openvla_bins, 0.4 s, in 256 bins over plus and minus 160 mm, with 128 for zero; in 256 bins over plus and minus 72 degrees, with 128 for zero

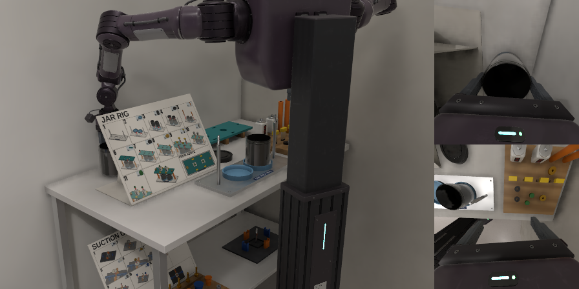R 306 -193 1831, 0 94 33, 54 -28 79, 106. L -379 23 1718, 0 94 34, -76 -22 61, 95. Base. Camera 653, 0 -94 -33

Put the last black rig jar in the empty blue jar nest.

128 128 128 128 128 128 245 128 114 124 128 128 128 184 128 128 128
